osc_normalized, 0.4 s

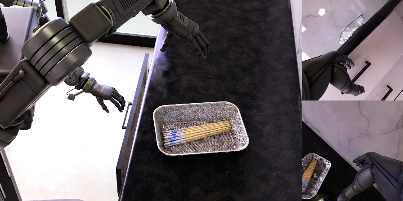R 508 -34 659, -1 0 -100, 98 -17 -1, 81, tips 13 -10 103, 18 89 104, 3 90 105, -11 90 102, -24 88 86. L 312 291 109, 43 -21 -88, -79 39 -48, 55, tips 13 -6 105, 18 -73 106, 3 -74 105, -10 -74 102, -23 -73 92. Base. Camera 371 -892 1362, 5 70 -71, 100 -6 1

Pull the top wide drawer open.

[0.000, 0.000, 0.000, 0.000, 0.000, 0.000, -1.00, 0.000, 0.000, 0.000, 0.000, 0.000, 0.000, 0.000, 0.000, 0.000, 0.000, 0.000, 0.000, 0.000, 0.000, 0.000, 0.105, -0.030, -0.209, 0.000, 0.000, 0.000, -0.37, 0.000, 0.000, 0.000, 0.000, 0.000, 0.000, 0.000, 0.000, 0.000, 0.000, 0.000, 0.000, 0.000, 0.000, 0.000, 0.000, 0.000, 0.000]
